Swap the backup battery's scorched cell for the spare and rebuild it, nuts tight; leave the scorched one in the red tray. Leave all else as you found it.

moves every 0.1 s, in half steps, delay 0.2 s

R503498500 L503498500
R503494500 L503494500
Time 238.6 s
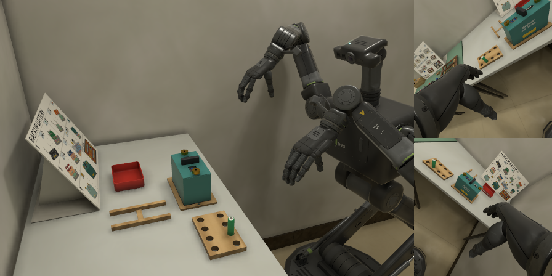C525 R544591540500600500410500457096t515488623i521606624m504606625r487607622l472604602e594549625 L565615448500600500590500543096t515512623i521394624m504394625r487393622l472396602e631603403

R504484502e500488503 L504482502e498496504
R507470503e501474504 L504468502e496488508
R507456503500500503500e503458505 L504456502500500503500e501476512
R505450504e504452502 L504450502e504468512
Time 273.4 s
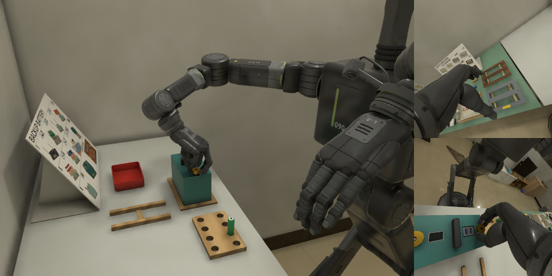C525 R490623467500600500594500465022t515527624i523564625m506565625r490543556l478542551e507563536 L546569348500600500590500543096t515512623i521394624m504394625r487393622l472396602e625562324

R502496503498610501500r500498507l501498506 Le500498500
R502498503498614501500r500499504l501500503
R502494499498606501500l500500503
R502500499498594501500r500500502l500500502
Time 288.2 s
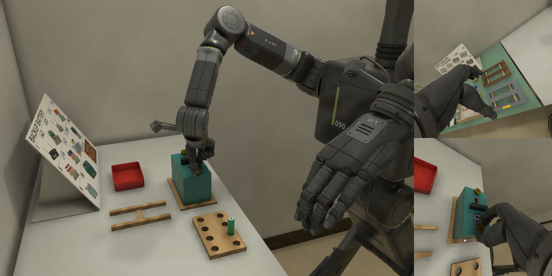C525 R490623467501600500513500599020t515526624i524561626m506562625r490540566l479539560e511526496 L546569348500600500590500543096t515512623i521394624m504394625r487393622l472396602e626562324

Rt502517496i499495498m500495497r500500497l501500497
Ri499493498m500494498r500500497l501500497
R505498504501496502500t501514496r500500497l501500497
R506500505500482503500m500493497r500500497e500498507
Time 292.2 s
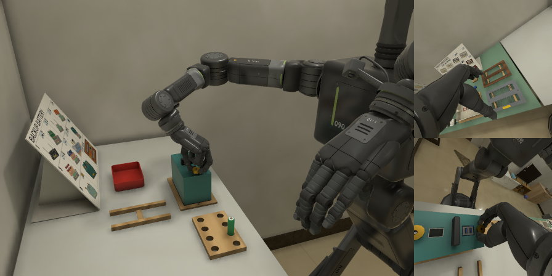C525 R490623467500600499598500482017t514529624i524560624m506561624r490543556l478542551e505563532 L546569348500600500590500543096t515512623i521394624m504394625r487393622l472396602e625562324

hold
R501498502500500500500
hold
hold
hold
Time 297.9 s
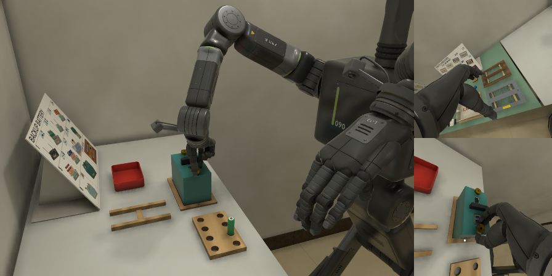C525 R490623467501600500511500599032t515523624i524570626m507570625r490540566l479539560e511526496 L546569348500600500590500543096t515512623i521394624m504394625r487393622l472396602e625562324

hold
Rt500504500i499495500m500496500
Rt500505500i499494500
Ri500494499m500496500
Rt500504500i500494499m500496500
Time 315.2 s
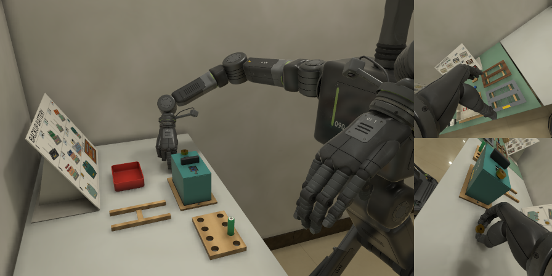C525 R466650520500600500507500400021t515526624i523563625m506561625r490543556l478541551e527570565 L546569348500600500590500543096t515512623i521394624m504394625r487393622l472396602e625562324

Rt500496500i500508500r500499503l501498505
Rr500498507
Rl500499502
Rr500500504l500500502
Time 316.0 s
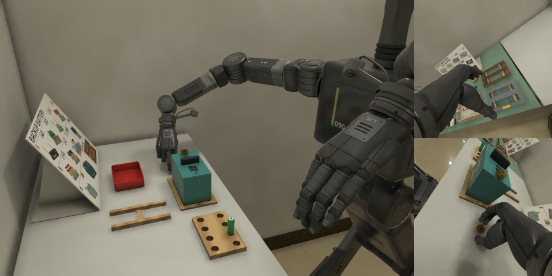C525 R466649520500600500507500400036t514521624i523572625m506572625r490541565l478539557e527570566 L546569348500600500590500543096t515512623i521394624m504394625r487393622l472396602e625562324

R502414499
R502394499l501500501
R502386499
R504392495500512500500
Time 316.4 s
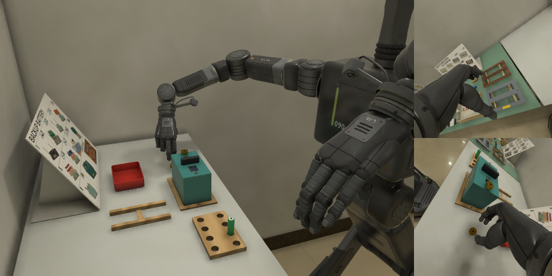C525 R466634520500600500507500400036t514521624i523572625m506572625r490541566l478539559e530567569 L546569348500600500590500543096t515512623i521394624m504394625r487393622l472396602e625562324

R508404487500532500500
R512430479502554499500
R516456474500572500500
R518480470499582498500
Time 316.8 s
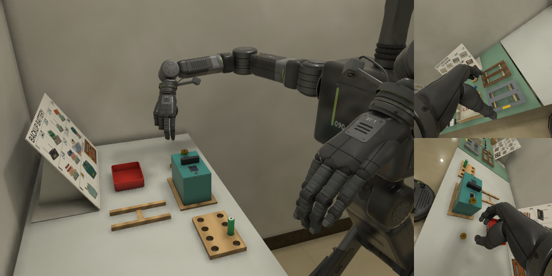C525 R467615518500600501487501401036t514521624i523572625m506572625r490541566l479539559e536564574 L546569348500600500590500543096t515512623i521394624m504394625r487393622l472396602e625562324

R520492469499584498500
R519496467500584500500
R519498467498580501500
R517498469498580501500
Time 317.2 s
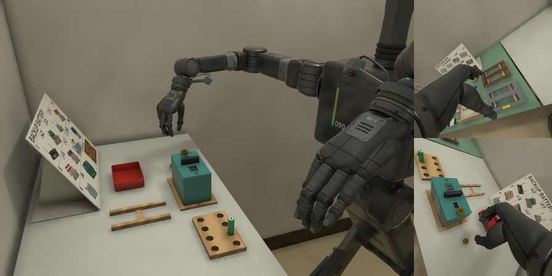C525 R470612512500600501435501424036t514521624i523572625m506572625r490541566l479539559e545565579 L546569348500600500590500543096t515512623i521394624m504394625r487393622l472396602e625562324

R517498471500580500500
R515498470500582500500
R515500470500582500500
R515500470500584500500
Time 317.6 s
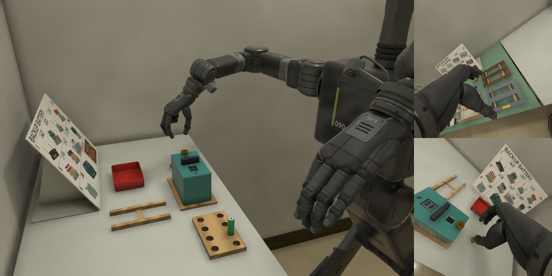C525 R474612506500600500404500471036t514521624i523572625m506572625r490541566l479539559e543565578 L546569348500600500590500543096t515512623i521394624m504394625r487393622l472396602e625562324

R515502470500584500500
R517506471500578500500
R514514475502568499500
R511522480502554499500e442474445 Le499500498
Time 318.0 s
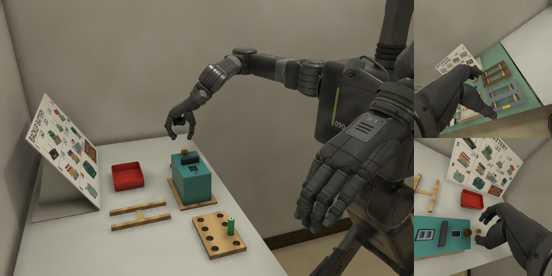C525 R477613500500600499404500527036t514521624i523572625m506572625r490541566l479539559e530565568 L546569348500600500590500543096t515512623i521394624m504394625r487393622l472396602e625562324

R506528488502534499500
R504524495502518499500
hold
R501504502
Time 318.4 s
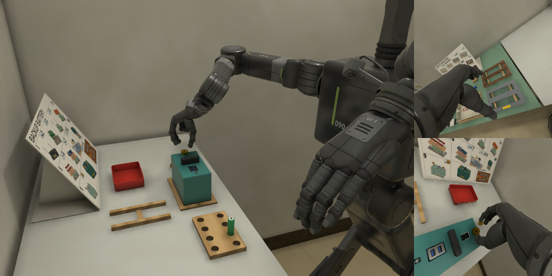C525 R479618497500600500415500552036t514521624i523572625m506572625r490541567l479539559e521562560 L546569348500600500590500543096t515512623i521394624m504394625r487393622l472396602e625562324

R501498502500500500500
hold
hold
hold
hold
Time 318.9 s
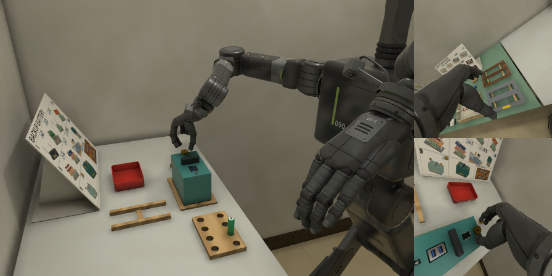C525 R479619497500600500415500553036t514521624i523572625m506572625r490541566l479539559e521562560 L546569348500600500590500543096t515512623i521394624m504394625r487393622l472396602e625563324

hold
R500498497
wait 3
R503510500
R502522503
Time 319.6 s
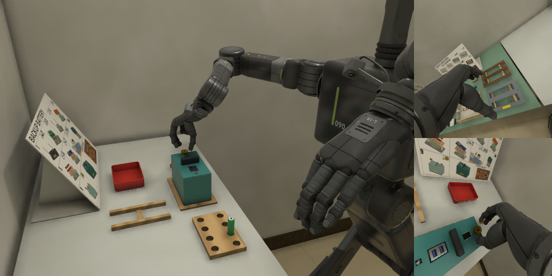C525 R479619497500600500415500553036t514521624i523572625m506572625r490541567l479539559e521562560 L546569348500600500590500543096t515512623i521394624m504394625r487393622l472396602e625563324

R502524503
R501518502
R502510499
hold
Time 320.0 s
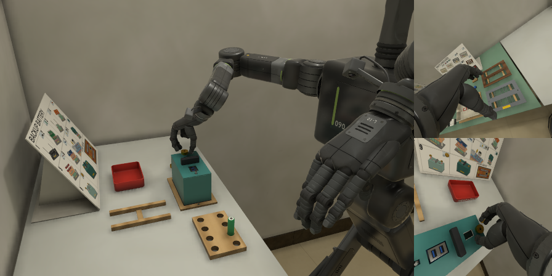C525 R479623497500600500415500553036t514521624i523572625m506572625r490541567l479539559e521564560 L546569348500600500590500543096t515512623i521394624m504394625r487393622l472396602e625563324

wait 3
Rt501506500i500495500m500495500
hold
Ri500495500m500495500
Rt500504500i500495500m500495500
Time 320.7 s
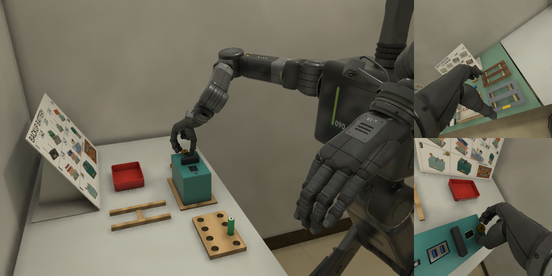C525 R479624497500600500415500553031t515524624i523569625m506569625r490541566l479539559e521564560 L546569348500600500590500543096t515512623i521394624m504394625r487393622l472396602e625563324

Rt500504500i500495500m501495500
Rt500504500i500495500m501495500
Rt500504500i500495500m500500499
Rt500504499i500498499m500497499r500500499
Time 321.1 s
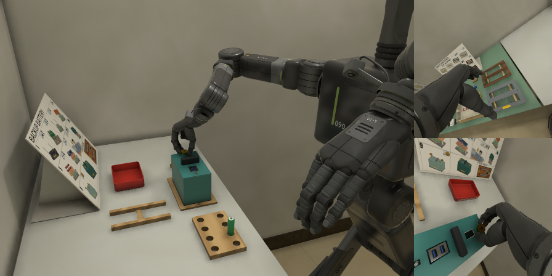C525 R479623497500600500415500553020t515529624i523563626m506564626r490541567l479539559e521564560 L546569348500600500590500543096t515512623i521394624m504394625r487393622l472396602e625563324

Rt501512496i499495498m499493497r500500497l500500498
Rt501516495i499493497m499491497
R500500500500494500500r500500497l501500497
R501498502500484500500i499492498m500491497r500500497
R503498500500474500500r500500497l501501498
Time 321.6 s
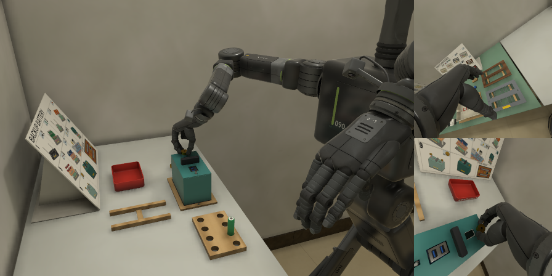C525 R479624497500600500415500553016t516531624i523562625m506563625r490541564l479539558e521564560 L546569348500600500590500543096t515512623i521394624m504394625r487393622l472396602e625563324

R503498500500466500500m500492497r500500497l500500498
R501498502500460500500
R501498502498456501500t500515495r500500497l500500498
R501498502498452501500t500518494i499492497m500491496l500501498
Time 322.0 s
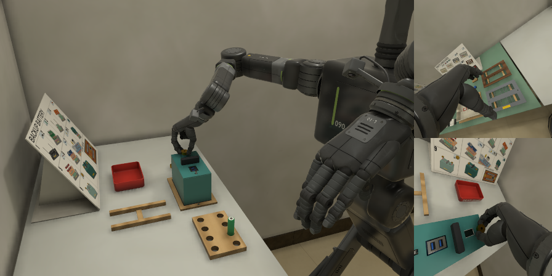C525 R479624497500600500406500535016t516531624i524561625m506563625r490540561l479540555e525564565 L546569348500600500590500543096t515512623i521394624m504394625r487393622l472396602e625563324

R501498502500450500500t500520493i499491497m500490496r500501497l500501498
R501498502500440500500t500522492i498490496m500489495l500501498
R501500502500426500500
R501498502498420501500r499501499l500501499
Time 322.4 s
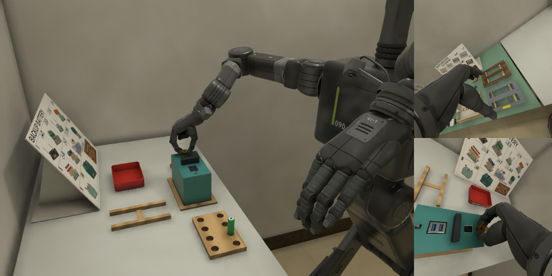C525 R479624497500600501400500501016t516531624i524561625m506562625r490541557l479540552e534565572 L546569348500600500590500543096t515512623i521394624m504394625r487393622l472396602e625563324

R501498502498418501500
R501498502499418498500
R498498501499420498500
R498498501498422501500
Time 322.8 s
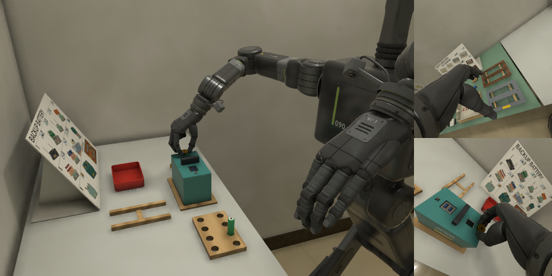C525 R479624497500600501415500447016t516531624i523561625m507563625r490542556l478542551e542565577 L546569348500600500590500543096t515512623i521394624m504394625r487393622l472396602e625563324

R498498501498422501500
R498498501500418500500
R498498501499412498500
R498498501499406498500
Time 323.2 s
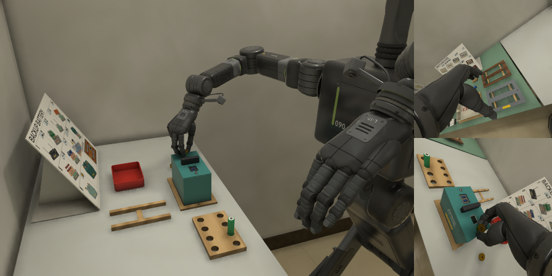C525 R479624498499600501456500410016t516531624i523561625m507563625r490542556l478542551e539565576 L546569348500600500590500543096t515512623i521394624m504394625r487393622l472396602e625563324

R497498500499402498500e435494453 Le499500498
R497498500502398499500
R497498500502396499500
R497498500502396499500e428494428
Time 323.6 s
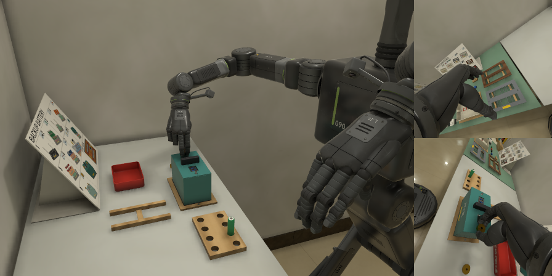C525 R479624498499600500520500402016t516532624i523561625m507563625r490542556l478542551e528564567 L546569348500600500590500543096t515512623i521394624m504394625r487393622l472396602e625563324

R499498498500398497500
R499498498502404499500
R499498498502414499500
R499498498502430499500
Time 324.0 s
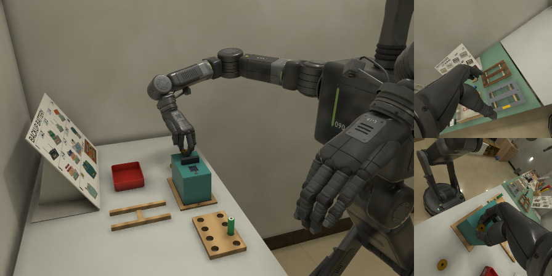C525 R479624498500600500580500439016t516532624i523561625m507563625r490542556l478542551e516564554 L546569348500600500590500543096t515512623i521394624m504394625r487393622l472396602e624563324

R499498498502452499500e476496463
R500498497502474499500t499521493r500501499
hold
R502498499500498500500
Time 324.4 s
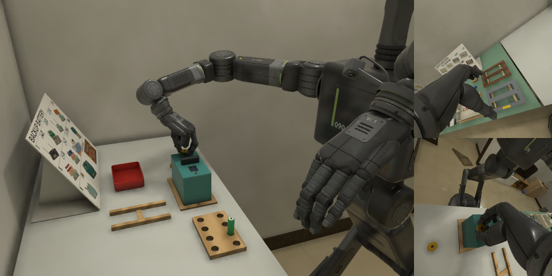C525 R479624498500600500598500479016t516532624i523561625m507563625r490542556l478542551e511564546 L546569348500600500590500543096t515512623i521394624m504394625r487393622l472396602e624563324

hold
hold
Rt499511497i499495499m499494498
R502498499502502499500t501500500i500500501m500499500
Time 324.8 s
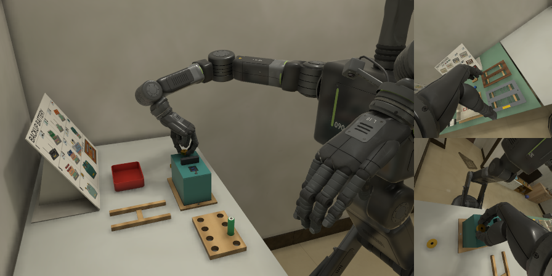C525 R479623498500600500598500481016t516531624i523561625m507563625r490543556l478542551e511564546 L546569348500600500590500543096t515512623i521394624m504394625r487393622l472396602e624563324

R502498499500510500500t500499500i500501500m500501500
R502498499500520500500t500499500i500502500m500502500
R502498499500540500500t500499499i500502499m500502499
R502496499500560500500t500498500i500503500m500502500
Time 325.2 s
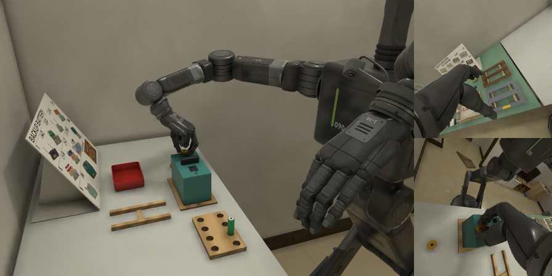C525 R479623498500600500597500474020t516529624i523563625m507565625r490543556l478542551e512564547 L546569348500600500590500543096t515512623i521394624m504394625r487393622l472396602e624563324

R501496502500584500500t499493500i500507500m500505500r500500503l500499503e541498559
R502496503500602500500t499494500i500507500r500499503
R504496502500612500500t499496500i500504500r500498507l501498506
R506498501498614501500r500499504
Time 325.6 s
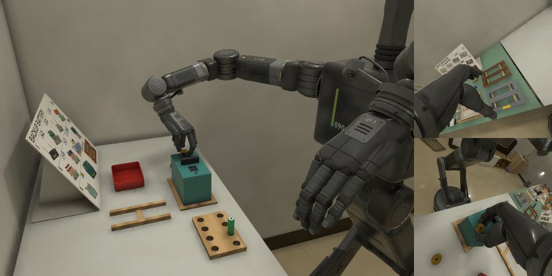C525 R478623498500600501569500427031t515524624i524570625m507569625r490542558l478541553e519564558 L546569348500600500590500543096t515512623i521394624m504394625r487393622l472396602e624563324

R503498500500614503500i500499500r500500504l500500503
R502498499500610503500r500500502l500500502
R502496499498600501500r500500502
R502496499498592501500r500500502
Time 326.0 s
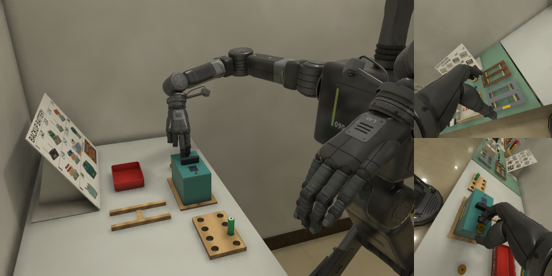C525 R479623498500600501496501400033t515523624i524570625m507570625r490541563l478540558e534565572 L546569348500600500590500543096t515512623i521394624m504394625r487393622l472396602e624563324

R502498499498586501500l501500501
R500498497500584500500r500499501
R500498497500580500500r500499501
R500498497501582502500
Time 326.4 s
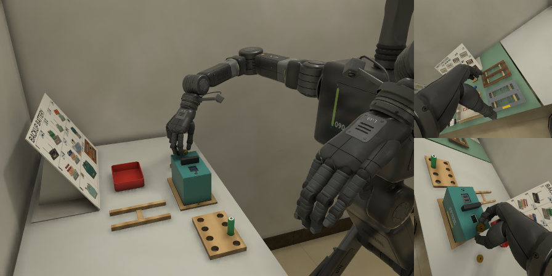C525 R479623498501600500438501421033t515523624i524570625m507570625r490541565l479539559e542566577 L546569348500600500590500543096t515512623i521394624m504394625r487393622l472396602e624563324

R500498500501584502500
R499498498498588501500
R499498498500596500500e446490465 Le499500498
R499500498500608500500
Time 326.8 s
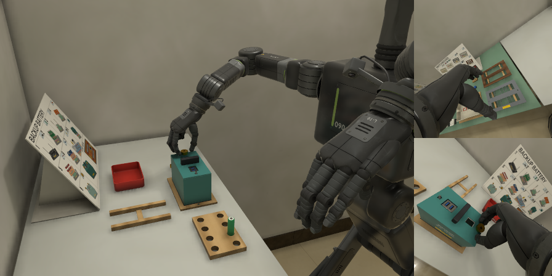C525 R479623498500600500405500469033t515523624i524570625m507570625r490540566l479539559e539566575 L546569348500600500590500543096t515512623i521394624m504394625r487393622l472396602e624563324

R497498500501614502500e410486426
R500502500502616499500 Le504494499
R500496500504616499500
R502498499503616498500
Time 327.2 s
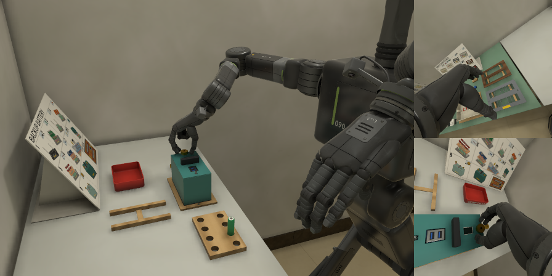C525 R479623498500600499410500544033t515523624i524570625m507570625r490540566l479539559e523564563 L546569348500600500590500543096t515512623i521394624m504394625r487393622l472396602e624563324

R502500499502616499500e438492411
R503502500500616497500e451466419 Le499500498
R503498500502604499500e465452432 Le499500498
R503498500503586498500e477456446
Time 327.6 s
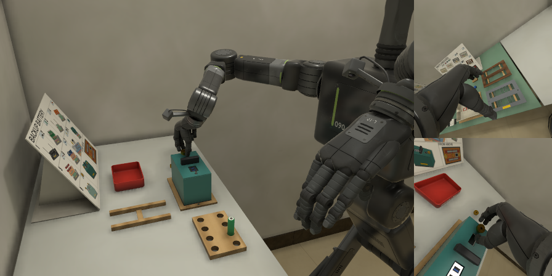C525 R479624497499600499471501596033t515523624i524570625m507570625r490540566l479539559e511561546 L546569348500600500590500543096t515512623i521394624m504394625r487393622l472396602e625562324

R501496502500554497500e488466465
R501496502499524498500
R504498502500506500500
R503498500
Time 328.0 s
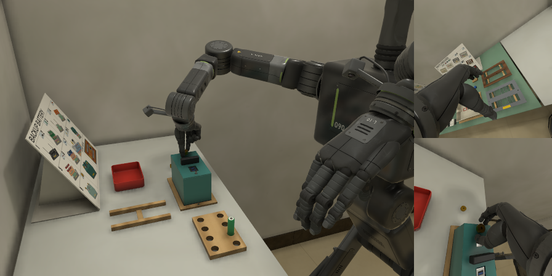C525 R479623497500600500513500599033t515523624i524570625m507570625r490540566l479539559e508554538 L546569348500600500590500543096t515512623i521394624m504394625r487393622l472396602e625563324

hold
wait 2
Rt500504500i500496500m500496500
Rt500505500i500495500m500495500
Rt500505500i500495500m500495500
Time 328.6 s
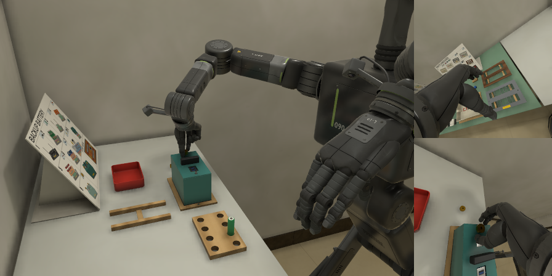C525 R479623497500600500513500599032t515523624i524570625m507570625r490540566l479539559e508554538 L546569348500600500590500543096t515512623i521394624m504394625r487393622l472396602e625563324

Rt500504500i500495500m500495500
Rt500504500i500495500m500495500
Rt500504500i500495500m500495500
Rt500503499i500499499m500498499
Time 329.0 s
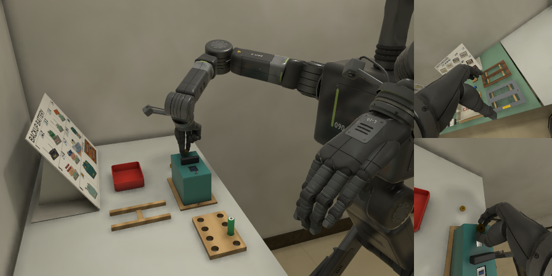C525 R479623497500600500513500599021t515528624i524564625m507564626r490540566l479539559e508554538 L546569348500600500590500543096t515512623i521394624m504394625r487393622l472396602e625563324

Rt501509497i499497498m499496497r500500498l500500499
Rt501515495i499494497m499494496r500500497l500500497
Ri499493498m500493497
R501498502500496500500t501514496r500500497l501500497
R501498502500480500500r500500497e503482500
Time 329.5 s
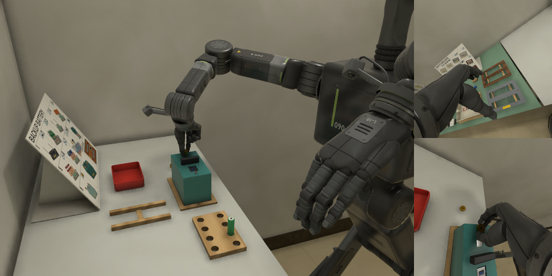C525 R479624497500600500513500599017t516530624i524562625m506563625r490540563l479539557e508554538 L546569348500600500590500543096t515512623i521394624m504394625r487393622l472396602e625563324

R501496502500460500500l501501498
R503496500500436500500t500511497i499495499m499494498r500500497l500500498
R504498502499416498500t500509498i499496499m499495498l500500498
R502498503499400498500i499495499r500501497l500500498
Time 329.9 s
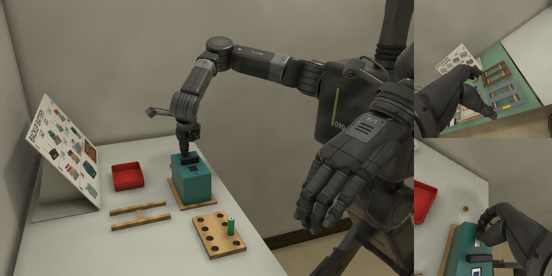C525 R479624497500600500486500599017t516530624i524562625m507563625r490540560l479540554e509552540 L546569348500600500590500543096t515512623i521394624m504394625r487393622l472396602e625562324

R502498503498390501500t500511497i499494498m500494498l500501498
R504498502498384501500t500514496i499493498m500494498
R504498502498382501500t500515496m500494498r500501499l500501499
R504498502500382500500l500501499
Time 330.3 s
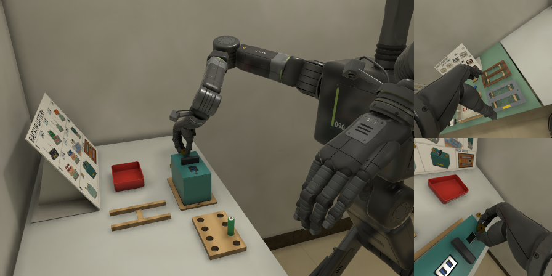C525 R479623497500600500422501563017t516530624i523562625m506562625r490541557l479541552e518554555 L546569348500600500590500543096t515512623i521394624m504394625r487393622l472396602e625562324

R504498502500386500500t500514496m500493497r500501499
R502498503498394501500r499501499
R501498502498402501500
R501498502497408500500
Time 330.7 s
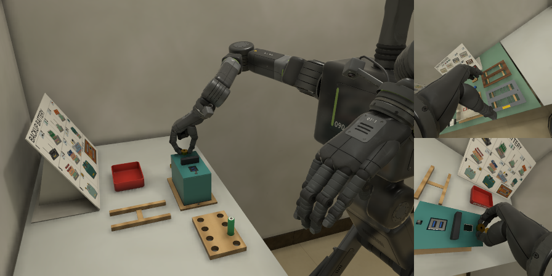C525 R479623498501600501401501487017t516531624i524563625m506562625r490542556l478542551e535562572 L546569348500600500590500543096t515512623i521394624m504394625r487393622l472396602e625562324

R501500502499414498500
R501500502497418500500
R501498502497422500500
R500498503499420498500
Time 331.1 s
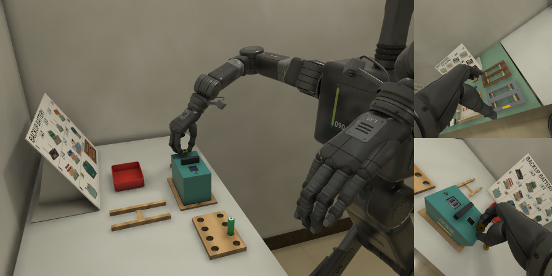C525 R479623498500600501427501432017t516531624i524563625m506563625r490542556l478542551e542565577 L546569348500600500590500543096t515512623i521394624m504394625r487393622l472396602e625562324

R498498501499418498500
R498498501499414498500
R500498500499410498500
R500498500499404498500
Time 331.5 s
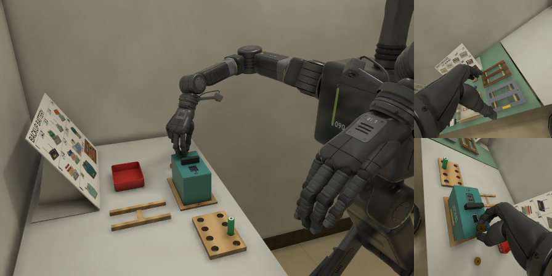C525 R479623498500600501476501403017t516531624i524563625m506563625r490542556l478542551e537564574 L546569348500600500590500543096t515512623i521394624m504394625r487393622l472396602e625562324

R500498500499392498500
R500498500499386498500
R500498500500384500500e422484416
R500498500500388500500
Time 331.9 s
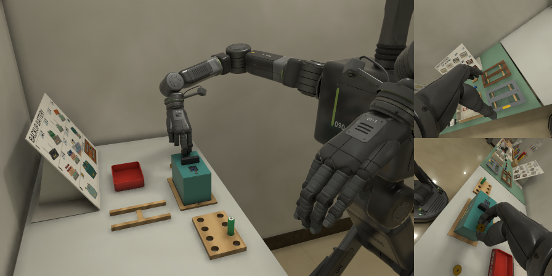C525 R479623498500600500547500412017t516531624i524563625m506563625r490542556l478542551e524561563 L546569348500600500590500543096t515512623i521394624m504394625r487393622l472396602e625562324

R500498500500400500500
R500498500502418499500
R500498500502438499500e471492452
R500498500500460500500
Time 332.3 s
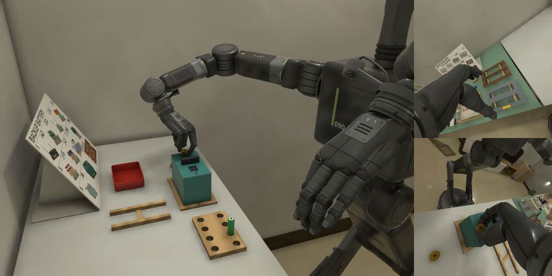C525 R479623498500600500593500464017t516531624i524563625m506563625r490542556l478542551e513559549 L546569348500600500590500543096t515512623i521394624m504394625r487393622l472396602e625562324

hold
R501498502501496502500
Rt499513496i499492497r500501500
hold
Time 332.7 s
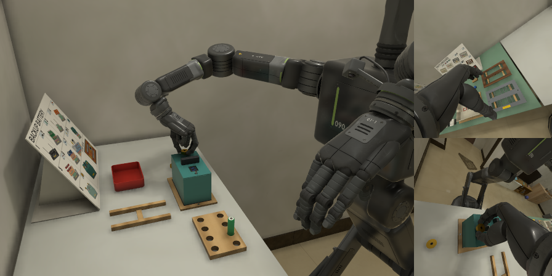C525 R479623498500600500598500481017t516531624i524563625m506563625r490542556l478542551e511558545 L546569348500600500590500543096t515512623i521394624m504394625r487393622l472396602e625562324

Rt499510497i499494498m500494498
Rt500504499i499498500m500498499
R500498500500504500500t501500500i500501500m500501500r500499500e502490499
R500498500500510500500t501499500i500501500m500501500e502496503
R503498500500518500500t500498500i500502500m500501500e504500509
